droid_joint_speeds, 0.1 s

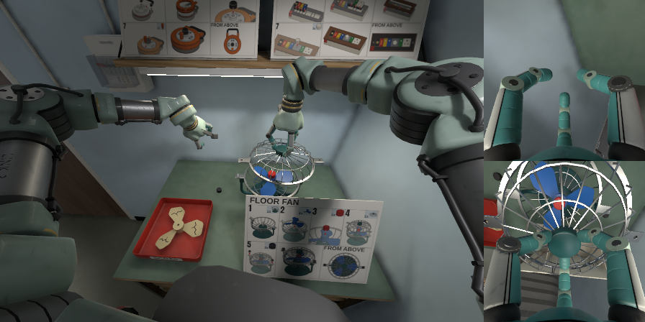R joints 113 1 -120 55 -84 98 -64, 602 -20 1192, 0 0 -100, -19 -98 0, 41, tips 0 -28 146, 25 14 145, -24 14 145. L joints 112 47 -120 96 -131 65 -121, 663 327 1153, 61 10 -79, -75 -26 -61, 42, tips 0 29 146, 25 -15 147, -25 -14 147. Torso joints 497. Base. Head 13 41. Camera 111 21 1541, 74 17 -66, 22 -98 0

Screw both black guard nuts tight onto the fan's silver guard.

[-0.31, -0.25, -0.06, -0.51, -0.03, -0.03, -0.06, 0.82, 0.000, -0.010, 0.000, 0.000, 0.000, 0.000, 0.000, 0.000, 0.000, 0.00, 0.00, 0.00, 0.01, -0.01, 0.01, 0.01, 0.71, 0.000, 0.000, 0.000, 0.000, 0.000, 0.000, 0.000, 0.000, 0.000, 0.000, 0.000, 0.000, 0.00, 0.00, 0.00]
